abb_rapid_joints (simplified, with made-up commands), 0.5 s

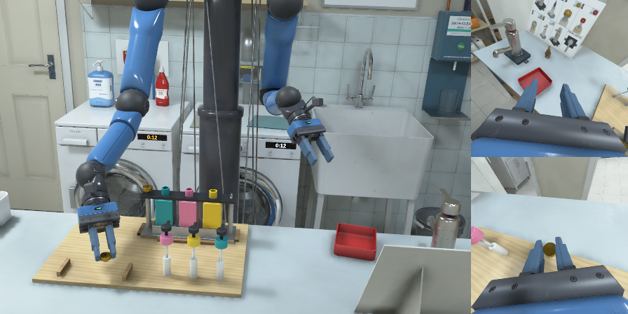R joints 6 25 51 51 -36 115, 729 -182 81, 74 38 -55, 46 -89 0, 25. L joints 8 -28 137 -23 -58 -153, 408 337 231, 70 43 -57, 53 -85 0, 45. Torso joints 827. Base. Camera 1687 179 698, -93 -6 -35, -8 100 3
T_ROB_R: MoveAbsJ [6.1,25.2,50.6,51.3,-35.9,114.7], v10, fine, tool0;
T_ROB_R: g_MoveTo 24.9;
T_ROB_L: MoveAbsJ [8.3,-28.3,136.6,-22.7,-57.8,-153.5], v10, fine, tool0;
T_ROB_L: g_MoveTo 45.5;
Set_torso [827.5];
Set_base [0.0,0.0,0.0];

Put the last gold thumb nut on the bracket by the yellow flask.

T_ROB_R: MoveAbsJ [5.1,21.0,63.2,43.2,-42.2,124.5], v150, fine, tool0;
T_ROB_R: g_MoveTo 0.0;
T_ROB_L: MoveAbsJ [8.4,-28.3,136.7,-22.6,-57.8,-153.6], v10, fine, tool0;
Set_base [0.1,0.0,0.0];
